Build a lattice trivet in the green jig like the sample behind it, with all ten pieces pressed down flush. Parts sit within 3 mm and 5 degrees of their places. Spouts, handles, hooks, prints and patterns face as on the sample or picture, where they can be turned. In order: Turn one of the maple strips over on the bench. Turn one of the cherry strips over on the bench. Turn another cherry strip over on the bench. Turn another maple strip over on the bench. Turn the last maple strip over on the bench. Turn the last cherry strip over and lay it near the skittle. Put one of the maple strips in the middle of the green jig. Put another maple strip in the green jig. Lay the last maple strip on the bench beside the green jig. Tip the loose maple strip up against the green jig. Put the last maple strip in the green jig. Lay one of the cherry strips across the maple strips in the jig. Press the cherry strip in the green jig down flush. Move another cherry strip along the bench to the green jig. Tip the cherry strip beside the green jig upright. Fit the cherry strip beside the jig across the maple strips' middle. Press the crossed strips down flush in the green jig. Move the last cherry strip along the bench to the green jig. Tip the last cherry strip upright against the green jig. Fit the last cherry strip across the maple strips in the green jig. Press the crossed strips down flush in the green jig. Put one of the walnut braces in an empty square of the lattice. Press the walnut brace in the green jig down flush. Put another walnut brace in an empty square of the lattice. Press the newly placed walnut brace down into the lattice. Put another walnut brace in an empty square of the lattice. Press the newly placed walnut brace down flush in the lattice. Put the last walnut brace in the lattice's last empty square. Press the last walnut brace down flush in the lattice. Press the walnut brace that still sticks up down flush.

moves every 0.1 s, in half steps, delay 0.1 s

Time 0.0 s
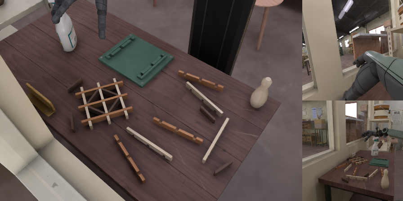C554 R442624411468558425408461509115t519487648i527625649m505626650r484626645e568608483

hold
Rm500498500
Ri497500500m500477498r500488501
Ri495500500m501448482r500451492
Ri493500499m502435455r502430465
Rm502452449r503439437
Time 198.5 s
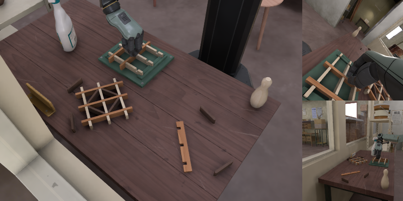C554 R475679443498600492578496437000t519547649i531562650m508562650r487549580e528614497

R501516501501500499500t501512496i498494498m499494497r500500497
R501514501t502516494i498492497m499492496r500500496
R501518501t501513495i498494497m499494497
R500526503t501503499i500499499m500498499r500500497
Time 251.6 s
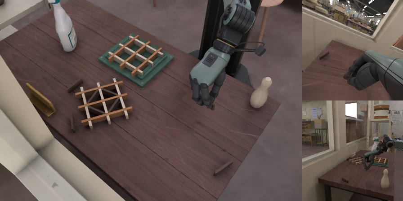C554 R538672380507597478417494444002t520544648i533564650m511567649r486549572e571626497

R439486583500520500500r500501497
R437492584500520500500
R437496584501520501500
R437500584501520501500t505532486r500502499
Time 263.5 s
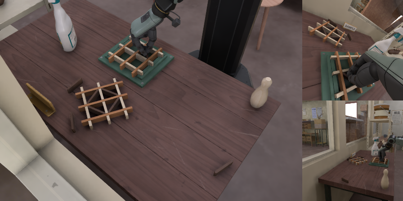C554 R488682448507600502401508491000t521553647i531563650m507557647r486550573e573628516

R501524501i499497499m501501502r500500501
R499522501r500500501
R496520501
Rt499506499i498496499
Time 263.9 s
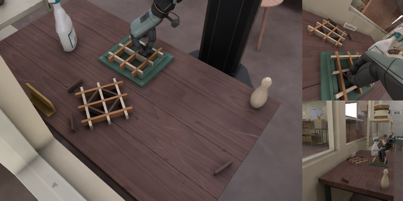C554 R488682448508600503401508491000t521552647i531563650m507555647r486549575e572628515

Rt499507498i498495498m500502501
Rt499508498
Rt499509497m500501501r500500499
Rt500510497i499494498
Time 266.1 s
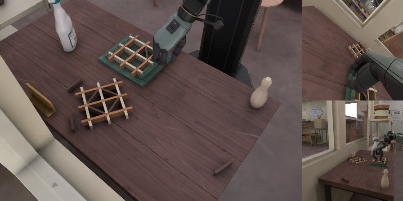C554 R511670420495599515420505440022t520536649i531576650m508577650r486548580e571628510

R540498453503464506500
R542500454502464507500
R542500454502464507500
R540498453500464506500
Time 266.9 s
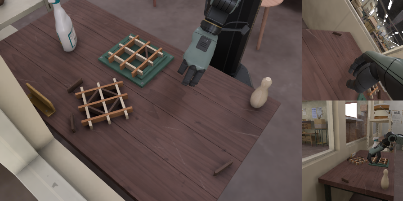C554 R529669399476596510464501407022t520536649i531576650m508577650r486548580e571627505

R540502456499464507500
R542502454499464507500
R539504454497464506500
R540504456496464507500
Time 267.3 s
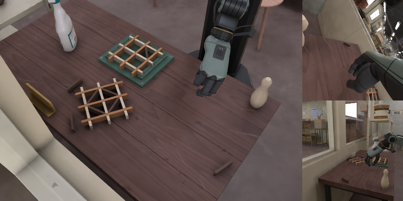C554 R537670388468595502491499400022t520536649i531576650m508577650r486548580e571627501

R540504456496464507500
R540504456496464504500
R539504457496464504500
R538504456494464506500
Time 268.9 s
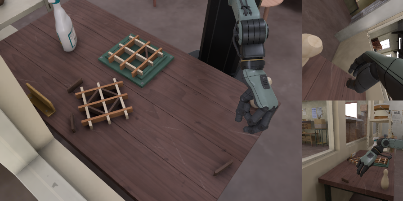C554 R564672357465589471555494416022t520536649i531576650m508577650r486548580e571622482

B520500500
B534500500
B544500500
R496506493 B548500500
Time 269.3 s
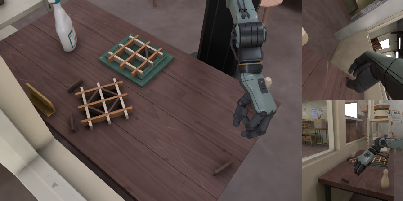C554 R560671350465589471555494416022t520536649i531576650m508577650r486548580e567622475

B548500500
B542500500
B532500500
B519500500
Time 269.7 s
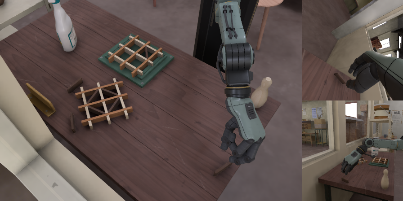C554 R549673332466589471555494416022t520536649i531576650m508577650r486548580e556622457

hold
hold
hold
hold
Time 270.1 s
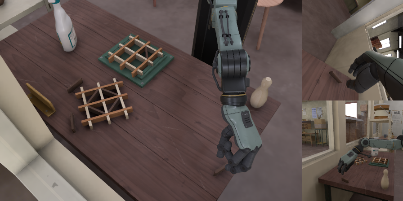C554 R546672328466589471555494416022t520536649i531576650m508577650r486548580e554622453

hold
R497508494
R499514496
R497524494
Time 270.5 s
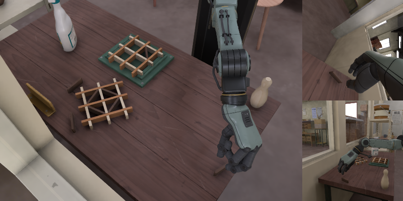C554 R546673327466589471555494416022t520536649i531576650m508577650r486548580e554621453

R497532492
R497530494
R499520499
R500508500
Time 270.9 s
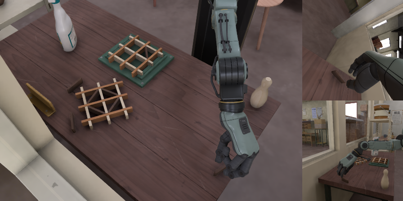C554 R546679326465589471555494416022t520536649i531576650m508577650r486548580e553621451

hold
hold
R501506504500498500500
R502514510
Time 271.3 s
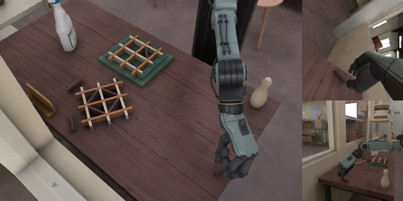C554 R546680326465589471555494416022t520536649i531576650m508577650r486548580e553621451

R502528510
R502536507
R501530504
R501520501
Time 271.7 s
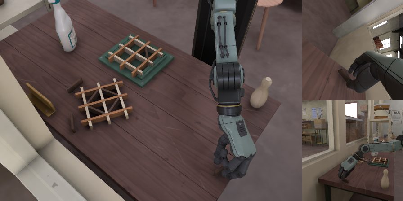C554 R546685328466589471555494417022t520536649i531576650m508577650r486548580e553621452

R500510500
R500502500
hold
hold
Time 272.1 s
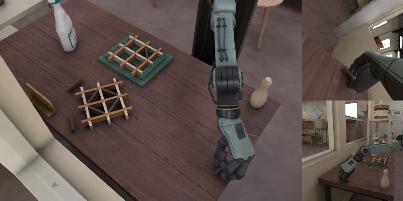C554 R546688328466589471555494417022t520536649i531576650m508577650r486548580e553621452

Rt500502500i500498500m500498500
R500502500t500505500i500494500m500495500
Rt500505500
Rt500505500i500494500m500495500
Rt500504500i500494500m500495500
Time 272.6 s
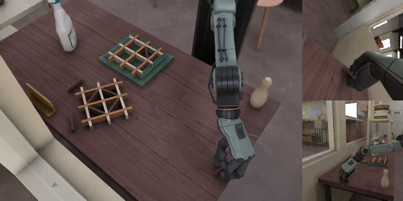C554 R546688328466589471555494417012t520540649i531571650m508572650r486548580e553621452

Rt500504500i500494500m500495500
Rt500504500i500493500m500495500
Rt500501499i500498499m500499499
Rt501513495i498493497m499495497r500500498
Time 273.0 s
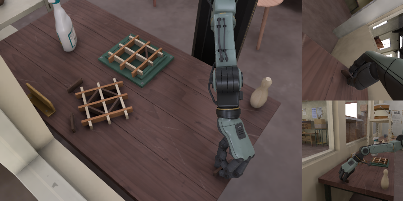C554 R546688328466589471555494417006t520542649i531566651m508568650r486548580e553621452

R500500500t503526490i497489494m499490494r500500496
R500488500t504533486i496485493m499486493
R499470501r500500496
R494446506t504530487i497484493m499486493r500500497
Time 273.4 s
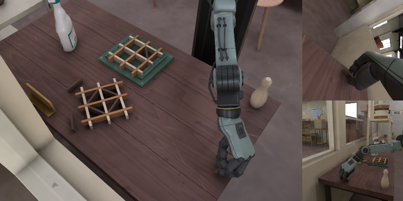C554 R546687328466589471555494417003t519545648i530566650m508568649r486548576e553621452

R487428516500502500500r500500497
R468432539500504500500r500501497
R450448563500506500500
R439466577500508500500r500501497
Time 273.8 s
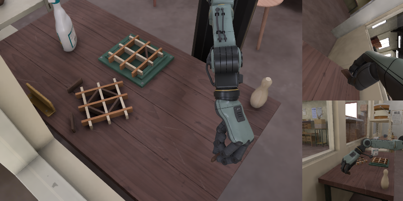C554 R541673334465589471554494416003t519545648i531566650m509568649r486549572e553623457

R435480581500510500500
R433490583501512501500r500501497
R433496583503512500500
R433496583503510500500
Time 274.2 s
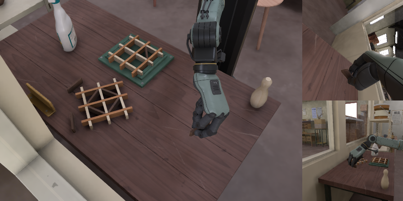C554 R527668352463589474547493412003t519545648i531566650m509568649r486550569e553627472

R432496584501510501500r500502498
R432498584501512501500
R432498584501512501500
R432498584501512501500
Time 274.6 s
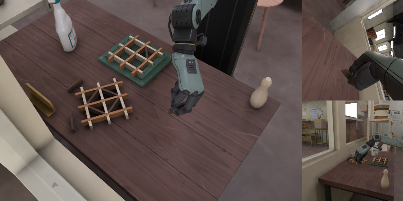C554 R512667371462589477540494409003t519545648i531566650m509568649r486552567e555628485

R432498584501512501500
R432496581501512501500
R432496584501512501500
R433498586501512501500
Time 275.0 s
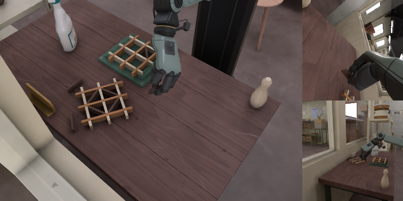C554 R497666389460589480533493406003t519545648i531566650m509568649r486552567e560628493

R436498586503512500500
R440500590503512500500
R446500593501512501500
R455502598501512501500
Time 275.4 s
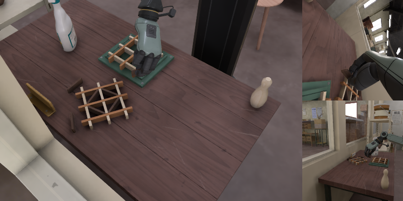C554 R483666409458589483525493403003t519545648i531566650m509568649r486552567e564628495

R463506601501512501500
R473508602501512501500
R483510606503510500500t505530487
R491512606503510500500
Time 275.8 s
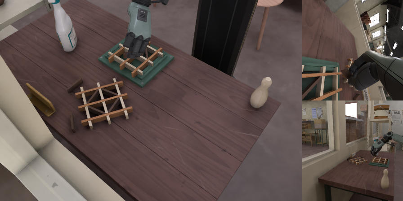C554 R476667431457589486517493402003t519545648i531566650m509568649r486552567e571627494

R498516602503510500500
R498520593503508500500
R500526583503506500500
R499530555
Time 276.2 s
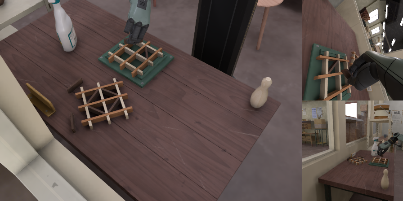C554 R475670453456589489511493401003t520545648i531566650m509568649r486552567e578626490

R499530524
R499518504
R500506500
hold
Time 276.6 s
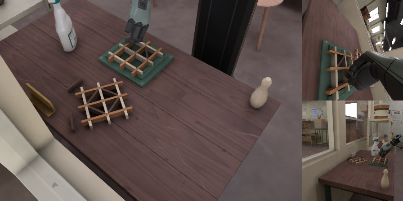C554 R475675458456589490510494401003t520545648i531566650m509568649r486552567e578626488

hold
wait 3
R501512499496504507500
R503524500492508514500
R504522499494506511500
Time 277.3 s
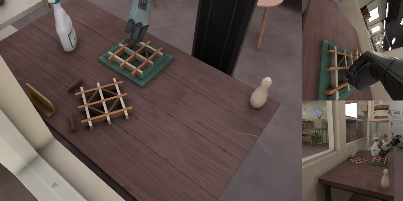C554 R475676458454588490509493401003t520545648i531566650m509568649r486552567e580626487

R503514500
R504508501
R504504501
R501504499500500494500
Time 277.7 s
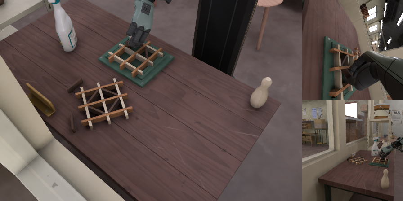C554 R476680458450586489507491401003t520545648i531566650m509568649r486552567e583625487

R499506499501500490500
R497508500501500490500
R497510500500500492500
R497510500
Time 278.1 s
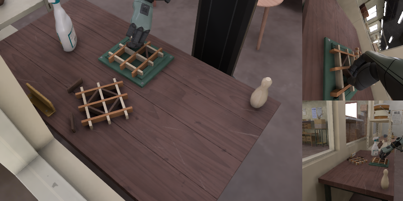C554 R476681458454588489506491401003t520545648i531566650m509567649r486552567e581625487

R499510499
R499508499
hold
hold
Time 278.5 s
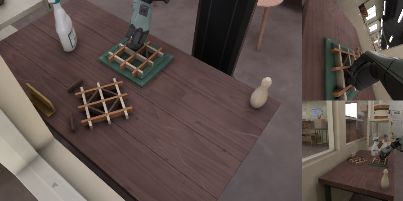C554 R476682458456589489506491401003t520545648i531565650m509567649r486552567e579626487

Rt504523491i497488495m499489495
R499502499t501508498i499496499m499496499
Rt500499500i500501500m500501500
hold
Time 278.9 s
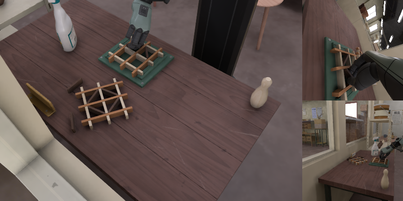C554 R476682458456589489506491401004t520544648i532566650m508568650r486552567e579626487

Ri500501500
R500498500t500500499i500501500m500501500
R500486500t500498500i500503500m500503500
R500472500
R500468500
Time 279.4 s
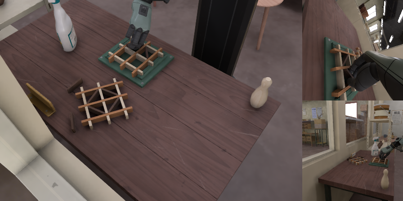C554 R475681458456589489506491401008t520542648i532568650m509570649r486552567e580626487

R500470500i500502500r500498505
R500482500i499502500r500498506
Rr500499506
Rr500499507
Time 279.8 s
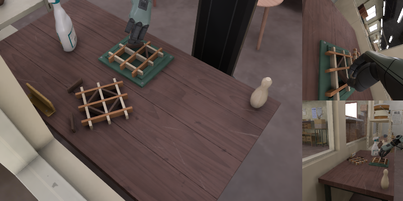C554 R476675458456589489506491401012t520540648i531571650m509572649r486550571e580626487

Rr500499506
R500498500501500499500t500501500i500498500m499499500r500498506
R500498500504500490500t500504500i500495500m499496500
R501498499507498479500i500495500
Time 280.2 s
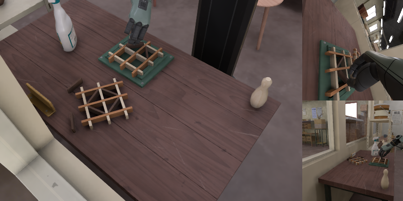C554 R475675458456589490506491401012t520540648i531572650m509571649r486549578e580626487

R500500497510496470500t500504500i500494499m500496500
R500500497509496467500t500504500i500494499m500496500
R499500499509496467500t500504500i500495500m500496500
R499502499511496469500t500504500m500496500
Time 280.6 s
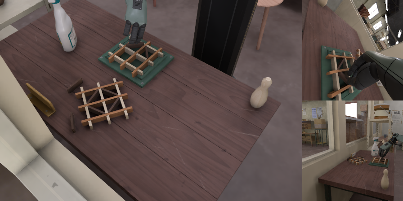C554 R477676457475597495507497400001t520545648i531565649m508567649r486548580e569627489

R497506497510498473500t499504500m500497500
R497508497508498477500t500503499i499498499r500500499
R499510499504498487500t501513495i498493497m500494497r500501497
R500512500t503524490i497488495m499489494r500500496
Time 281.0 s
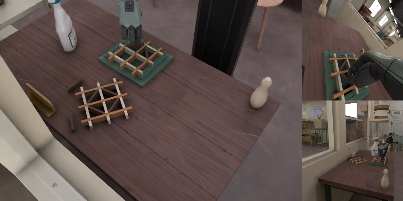C554 R477677457496600502509503400000t520549649i531562650m508563650r486548580e557628489

R501514501t502518493i498491497m499492496r500500496
R501516501t501509497i499495498m500497499r500500497
R501518501t501500500i500499500m500501501r500500497
R500520500t501508497i499495498m500498499r500500497
